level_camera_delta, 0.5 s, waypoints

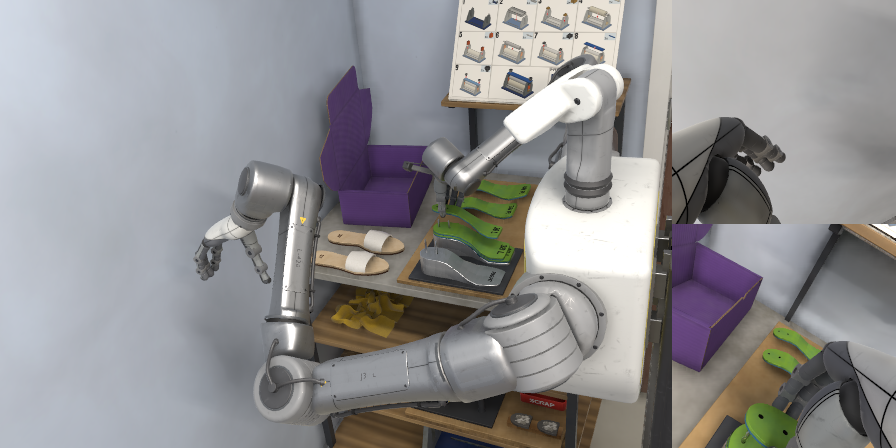R 144 969 1594, -12 99 5, 43 0 90, 32, tips 15 26 134, 25 75 135, 7 75 135, -11 74 131. L -296 766 1118, 0 100 0, 92 0 -39, 104, tips 9 10 133, 25 -112 135, 6 -113 135, -11 -113 131. Base. Camera 1119, -8 52 85, 99 14 0

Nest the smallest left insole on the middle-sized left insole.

R501526500502497501485t496516496i499490498m500495498r500499500 L500500500500500500500 B500500500
